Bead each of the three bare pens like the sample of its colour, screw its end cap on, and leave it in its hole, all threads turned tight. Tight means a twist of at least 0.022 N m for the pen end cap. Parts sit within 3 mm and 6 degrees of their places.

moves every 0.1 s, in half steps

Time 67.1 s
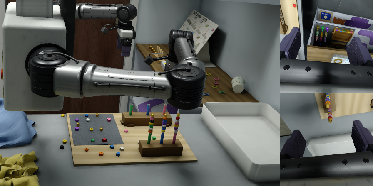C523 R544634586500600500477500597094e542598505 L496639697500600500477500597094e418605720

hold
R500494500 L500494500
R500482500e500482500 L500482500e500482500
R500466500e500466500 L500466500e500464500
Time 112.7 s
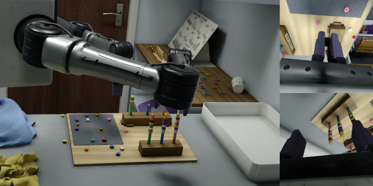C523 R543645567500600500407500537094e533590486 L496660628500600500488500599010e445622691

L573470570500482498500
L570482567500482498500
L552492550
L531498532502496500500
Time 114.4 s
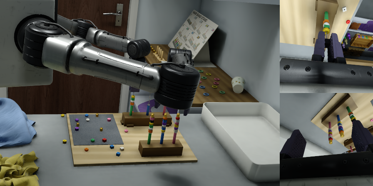C523 R543645567500600500407500537094e533590486 L512663642501600500478500597010e447619692

L493538496
hold
L490534498
hold
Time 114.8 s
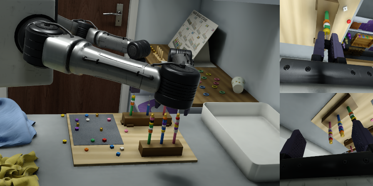C523 R544645567500600500407500537094e533590486 L512663642501600500478500597012e446620692

hold
L489508495500500502504
L491484496500500502505e502486507
L500458500
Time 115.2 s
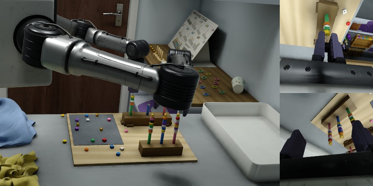C523 R543646567500600500407500537094e533590486 L511661642500600500478500597010e446619692

L503458503
L500476500
hold
hold
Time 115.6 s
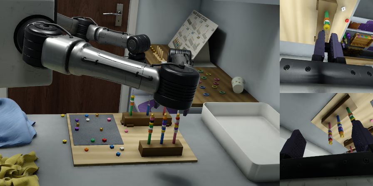C523 R543645567500600500407500537094e533590486 L511657642500600500478500597010e447616693

hold
hold
hold
L491494485500506500500
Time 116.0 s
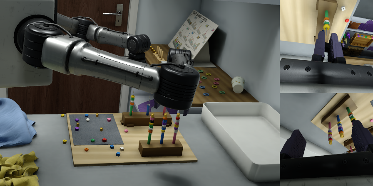C523 R543645567500600500407500537094e533590486 L511657642500600500478500597010e447616693

L481490469500514500500
L470502447500522500500
L463522433500530502500
L463548433500534502500
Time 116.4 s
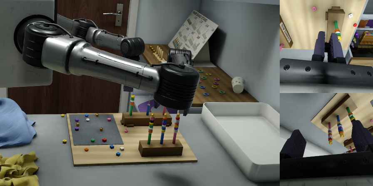C523 R543645567500600500407500537094e533590486 L505658632500600500493500600010e449618691

L466568444500534500500
L471578452500534500500
L472582454498534500500
L473582452498532500500
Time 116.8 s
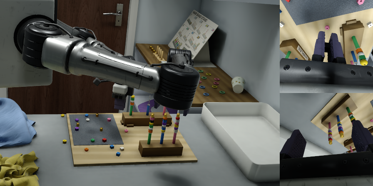C523 R543645567500600500407500537094e533590486 L498676620500600500521500598010e449627686

L472580454500532500500e502532474
L477580459500532500500
L482576467500530500500
L486560480500518500500
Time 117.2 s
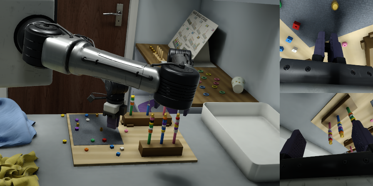C523 R543645567500600500407500537094e533590486 L493693611500600500543500590010e449634680

L492542490
L499530498
L500524500
L500518500
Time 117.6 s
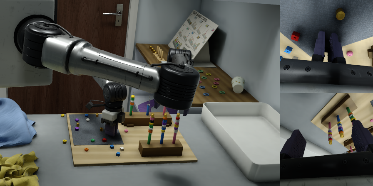C523 R543645567500600500407500537094e533590486 L492699611500600500543500590010e448637678

L500512500500500500510
L500508500500500500508
hold
hold
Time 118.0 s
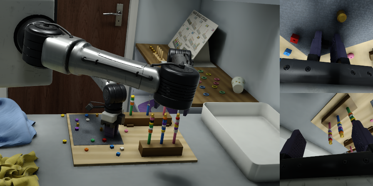C523 R543645567500600500407500537094e533590486 L492700611500600500543500590020e448638677

hold
hold
hold
hold
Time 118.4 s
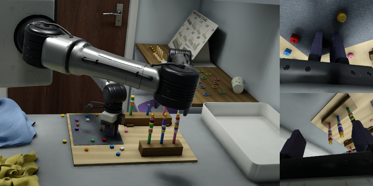C523 R543645567500600500407500537094e533590486 L492700611500600500543500590018e448638677

L501486502500500500512
L501472502500506500500
L501472502500538500500
L503480505500570500500
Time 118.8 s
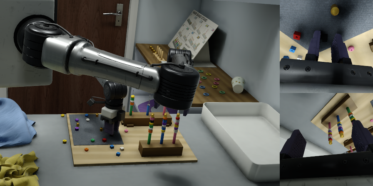C523 R543645567500600500407500537094e533590486 L492696611500600500559500580029e449635679

L503484505500586500500e525456515
L503484505500588500500
L503484505500588500500
L500486506500588500500
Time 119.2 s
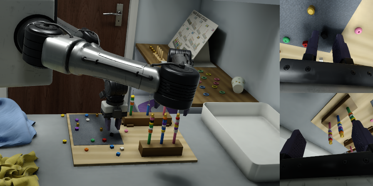C523 R543645567500600500407500537094e533590486 L493693612500600500593500536030e454627681

L502486507500588500500
L504486507500586500500
L505486505500574500500
L501490504500558502500
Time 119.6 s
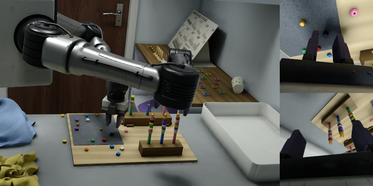C523 R543645567500600500407500537094e533590486 L494689614500600500595500470030e457619683

L501494504500538500500
L500496502500520500500e508484502
L500498500500508500500
hold
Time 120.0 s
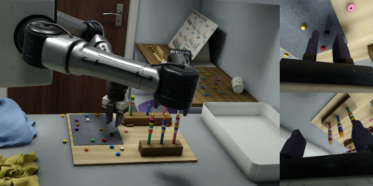C523 R543645567500600500407500537094e533590486 L494689614500600500590500457030e459616683

hold
hold
L500512500500498500500
L502522499500496500500
L503532497500494500500
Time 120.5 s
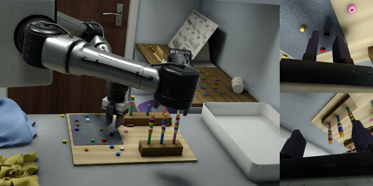C523 R543645567500600500407500537094e533590486 L494691614500600500591500458030e459618682

L503534497500494500500
L500534498500496500500
L500530500
L500522500500498500500
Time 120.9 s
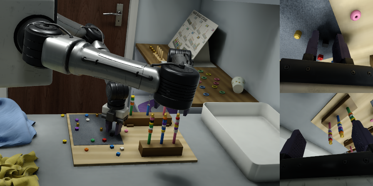C523 R543645567500600500407500537094e533590486 L494698613500600500592500461030e458622680

L500514500
L500506500
hold
L500500500500500500477
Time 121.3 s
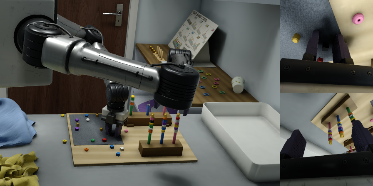C523 R543645567500600500407500537094e533590486 L494700613500600500592500462030e458623680

hold
hold
hold
hold
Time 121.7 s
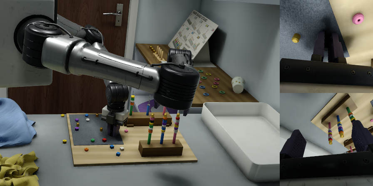C523 R543645567500600500407500537094e533590486 L494700613500600500592500462012e458623680

hold
hold
hold
L500484500500500500504
L500468500505504497500
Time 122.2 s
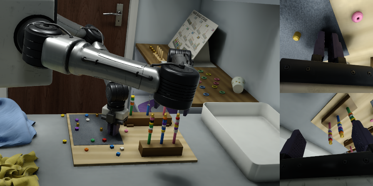C523 R543645567500600500407500537094e533590486 L494699613500600500592500462011e458622680

L501466502523520489500
L501472502543536478500
L504478501554546466500
L504480499556552458500
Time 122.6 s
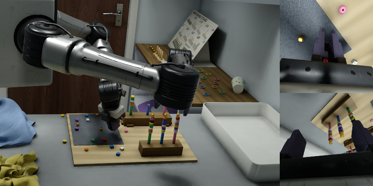C523 R543645567500600500407500537094e533590486 L495692614523593528578499437011e465617675

L503482497553552451500
L502484492550552447500
L503490488544554441500
L505498487535552441500e512524460
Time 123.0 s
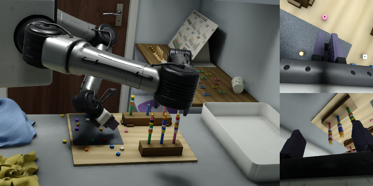C523 R543645567500600500407500537094e533590486 L496689612570562536547499412011e473616664

L502510490523536458500e487544485
L497522495511516480500e472550503
L499526498e473540508
L500524500e480528507
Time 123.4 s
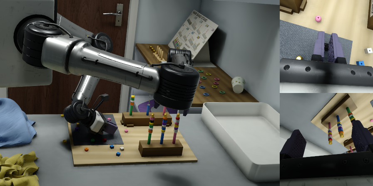C523 R543645567500600500407500537094e533590486 L496694611581548532536500407011e469625663

L502518500e484520506
L500512500500500500517e486516507
Le490510506
hold
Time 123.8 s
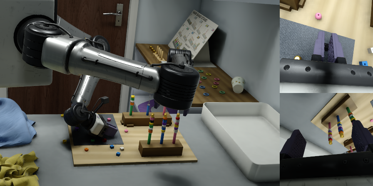C523 R543645567500600500407500537094e533590486 L496696611582548532536500407011e466628664

hold
hold
hold
hold
hold
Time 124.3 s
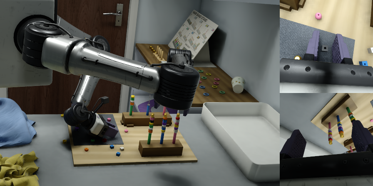C523 R543645567500600500407500537094e533590486 L496696611581548532536500407028e466629664

L500486500497500503500e492498515
L500472500495500513500e477498534
L498478501483500543500e463492557
L494490500472500571500e474468562
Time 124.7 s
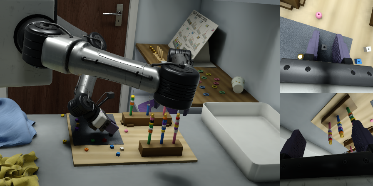C523 R543645567500600500407500537094e533590486 L495692611568568527537501407028e462628671

L492492498467500584500e485458554
L491490494464500586500e470486544
L491488494466500578500e472500530
L489490495472500565500e490492514
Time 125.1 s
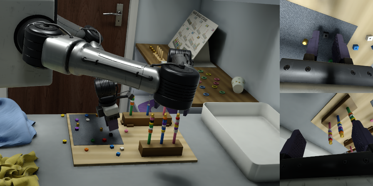C523 R543645567500600500407500537094e533590486 L493690610517598507536501407028e457624680

L495490497481500545500
L499494498487500526500
L499496498495500511500
L498498500499500504500
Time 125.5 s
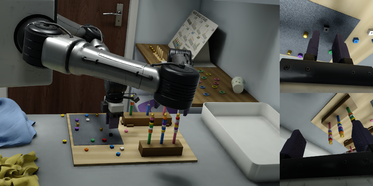C523 R543645567500600500407500537094e533590486 L492689610500600500536500407028e458622681

L500500500
hold
hold
hold
L498524500
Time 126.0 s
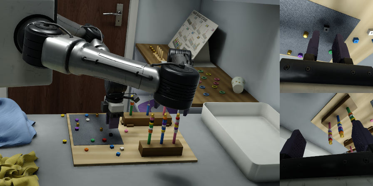C523 R543645567500600500407500537094e533590486 L493689610500600500536500407028e458622681

L498544500
L498548500500502500500
L500540500
L500528500
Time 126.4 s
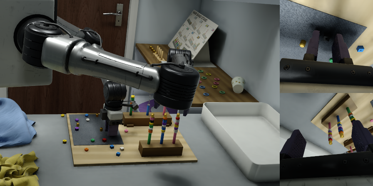C523 R543645567500600500407500537094e533590486 L492697610500600500535500407028e457626679

L500518500
hold
hold
L500500500500500500479
hold
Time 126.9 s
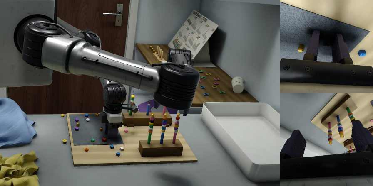C523 R543645567500600500407500537094e533590486 L492700610500600500535500406028e456627678

L500500500
hold
hold
hold
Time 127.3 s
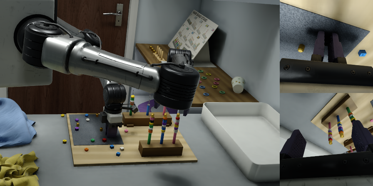C523 R543645567500600500407500537094e533590486 L492700610500600500535500406012e456627678

hold
hold
hold
hold
hold
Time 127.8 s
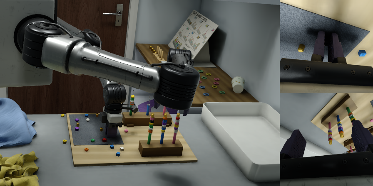C523 R543645567500600500407500537094e533590486 L492700610500600500535500406012e456627678

L501480502
L502458507
L510432519500504500500
L518416529500506500500
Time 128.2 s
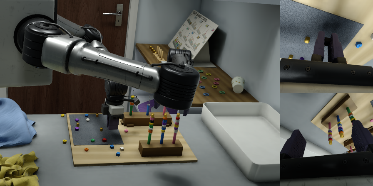C523 R543645567500600500407500537094e533590486 L493692611500600500534500406012e457623681

L522406536500506500500
L521408538500506502500
L521408540500508502500
L524410543500508500500
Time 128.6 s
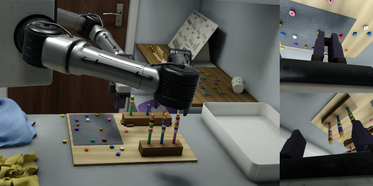C523 R543645567500600500407500537094e533590486 L498669621500600500529500404012e456610688

L530418553502506500500
L536434563502506500500
L541460574500506500500
L543482577500506500500
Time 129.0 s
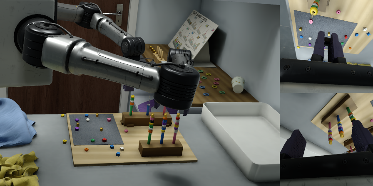C523 R543645567500600500407500537094e533590486 L507658635500600500524500403012e453600694

L533496558500504500500
L520500536
L510502517500502500500
L504500507
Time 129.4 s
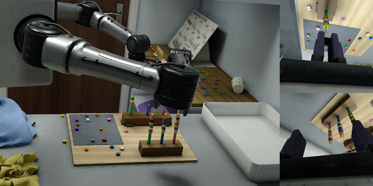C523 R543645567500600500407500537094e533590486 L511657642500600500523500403012e451599696

L501500502
hold
hold
L500510502
L497518503
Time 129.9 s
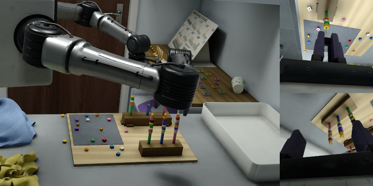C523 R543645567500600500407500537094e533590486 L511658642500600500523500403012e451599696

L498520501
L500518500
L500522500
L500526500
